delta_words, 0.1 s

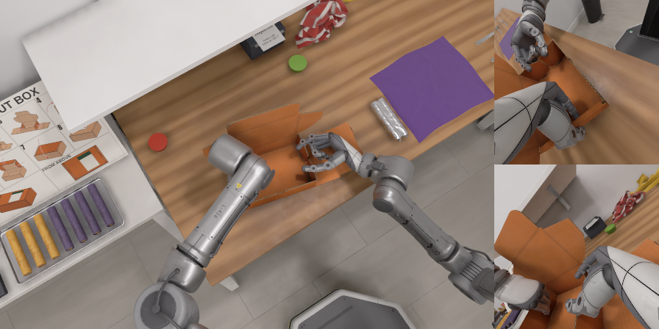R 117 1061 382, -95 21 -22, -21 6 98, 27, tips 14 20 134, 16 81 135, 7 47 80, -11 44 71. L -59 1100 323, -44 90 -5, -85 -44 -28, 3, tips 16 -34 132, 18 -60 131, 7 -48 70, -11 -45 63. Base. Camera 1136, -3 95 32, 100 3 0

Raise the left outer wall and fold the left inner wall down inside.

R left 1 down 8 away 1 tipnear 1 open 2t500499500i498502500m500500500r500500500 L right 1 down 7 tipleft 1 close 3t501475491i502514494m500499500
